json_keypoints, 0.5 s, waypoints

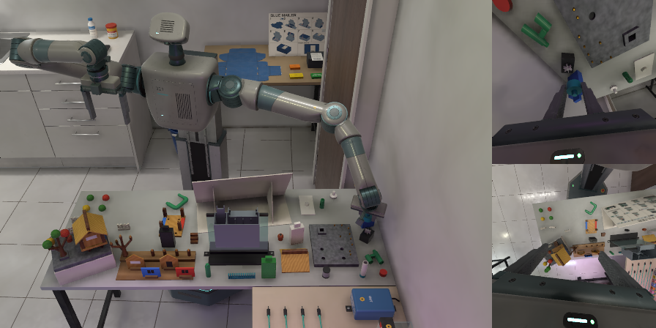R 425 -120 584, 0 0 -100, 0 100 0, 128. L 241 858 130, -50 7 -87, -16 -99 1, 37. Base. Camera 1633 743 1491, -74 -22 -63, -26 96 -2
{"right": {"points": [425.5, -119.8, 704.4, 425.2, -193.5, 584.2, 425.3, -45.5, 584.6]}, "left": {"points": [300.7, 849.7, 233.9, 236.8, 830.3, 130.3, 245.8, 886.3, 129.8]}, "base": [0.0, 0.0, 0.000]}

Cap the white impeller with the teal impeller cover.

{"right": {"points": [425.2, -120.4, 704.5, 424.8, -194.0, 584.3, 424.9, -46.0, 584.7]}, "left": {"points": [306.7, 860.9, 186.8, 246.5, 858.8, 82.6, 249.1, 878.8, 82.6]}, "base": [0.0, 0.2, 0.000]}
